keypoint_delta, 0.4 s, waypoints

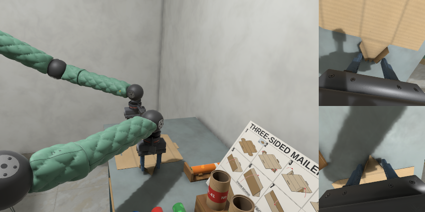R -10 572 763, 0 100 0, -96 0 -29, 55. L -110 572 1104, 0 100 0, -96 0 -28, 55. Base. Camera 602, 2 37 93, 100 -5 0

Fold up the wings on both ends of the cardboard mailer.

R500500500492500498509500503 L500500501508500501492500497 B500500500
